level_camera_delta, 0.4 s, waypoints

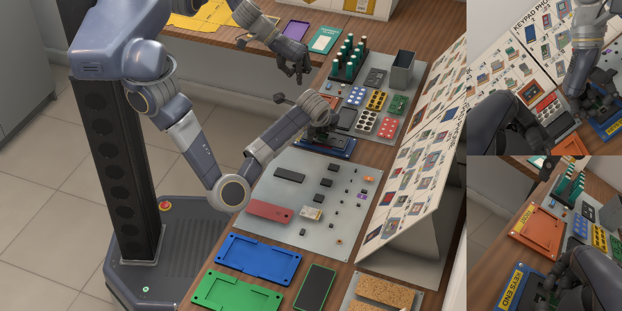R 152 1214 1343, -10 99 5, 47 0 88, 7, tips 18 31 106, 18 63 108, 6 43 73, -10 39 64, -21 39 59. L 118 1109 1462, 26 95 -16, -81 31 50, 0, tips 21 -44 81, 18 -48 125, 6 -44 74, -10 -40 66, -22 -38 59. Base. Camera 1992, -4 69 72, 100 6 0

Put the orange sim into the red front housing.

R500492500t500500500i500500500m500500501r500501502l501500501 L500500500t500500500i500501500m500500500r500500501l500500500
